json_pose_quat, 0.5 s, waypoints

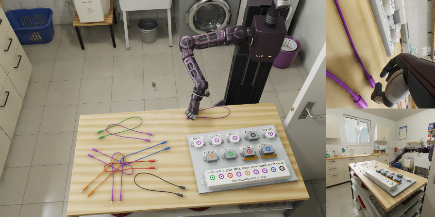R 468 -434 21, 9 -52 -85, 98 18 0, 6, tips 15 26 89, 15 53 90, 5 37 61, -8 34 55, -18 33 49. Base. Camera 1495 -451 1427, -61 -8 -79, -9 100 -3
{"arm": {"position": [0.468, -0.434, 0.021], "rotation": [0.211, 0.617, 0.737, -0.176], "gripper": 0.006, "thumb": [0.015, 0.026, 0.089], "index": [0.015, 0.053, 0.090], "middle": [0.005, 0.037, 0.061], "ring": [-0.008, 0.034, 0.055], "little": [-0.018, 0.033, 0.049]}, "base": [0.000, 0.000, 0.000]}

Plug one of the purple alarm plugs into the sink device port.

{"arm": {"position": [0.471, -0.434, -0.001], "rotation": [0.212, 0.616, 0.738, -0.175], "gripper": 0.010, "thumb": [0.015, 0.023, 0.091], "index": [0.014, 0.055, 0.092], "middle": [0.005, 0.036, 0.062], "ring": [-0.009, 0.034, 0.055], "little": [-0.018, 0.033, 0.050]}}
